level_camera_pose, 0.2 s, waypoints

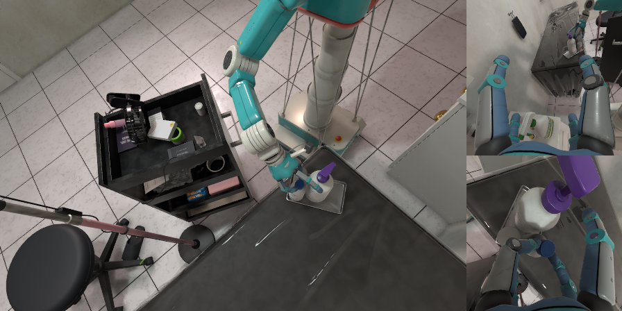R 62 741 213, 46 82 -34, -57 -1 -82, 20, tips 0 -16 122, 76 0 121, 0 18 122, -76 0 121. L 634 431 636, -43 41 -80, -90 -30 33, 126, tips 0 73 123, 73 0 123, 0 -73 123, -73 0 123. Camera 1677, -16 91 39, 98 18 0
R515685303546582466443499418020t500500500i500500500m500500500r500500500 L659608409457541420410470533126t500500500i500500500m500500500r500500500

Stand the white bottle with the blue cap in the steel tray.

R515686303546582466443499418006t500516491m500477486
